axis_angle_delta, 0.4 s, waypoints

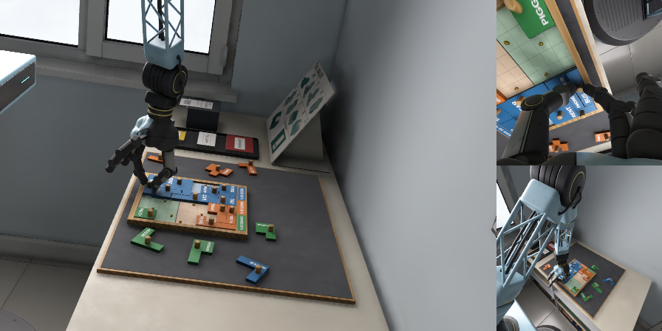R 490 150 56, -5 4 -100, -88 47 6, 12, tips 0 -18 176, 30 106 171, 0 17 179, -30 105 171. Base. Camera 622 -1199 706, 8 92 -39, 99 -2 15

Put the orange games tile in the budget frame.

position: 0.0 0.0 0.1; rotation: -0.51 0.34 -0.79 1.0; gripper: 2.0; thumb: 0.0 -0.4 0.0; index: 0.0 0.9 -0.5; middle: 0.0 0.3 0.0; ring: 0.0 0.8 -0.5
base: 0.1 0.0 0.0
